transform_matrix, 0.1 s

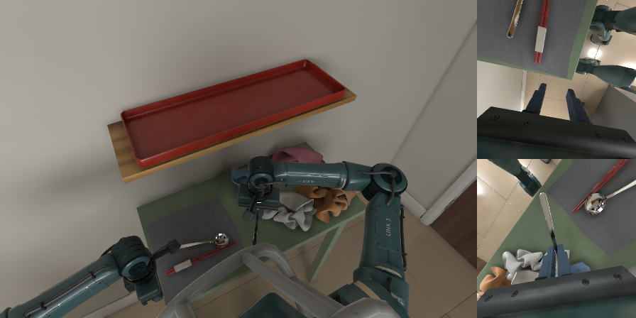R 422 -191 92, 0 0 -100, 56 83 0, 6. L 358 145 79, 0 0 -100, -100 0 0, 40. Base. Camera 53 45 836, 60 -29 -75, -44 -90 -1
right matrix: -0.826 0.564 0.000 0.422 0.564 0.826 0.002 -0.191 0.001 0.002 -1.000 0.092; gripper: 0.006
left matrix: 0.000 -1.000 0.001 0.358 -1.000 0.000 -0.001 0.145 0.001 -0.001 -1.000 0.079; gripper: 0.040
base: 0.000 0.000 0.000

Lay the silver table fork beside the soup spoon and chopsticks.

right matrix: -0.774 0.634 0.001 0.422 0.634 0.774 -0.003 -0.178 -0.002 -0.001 -1.000 0.091; gripper: 0.005
left matrix: 0.001 -1.000 0.003 0.358 -1.000 -0.001 0.000 0.144 0.000 -0.003 -1.000 0.079
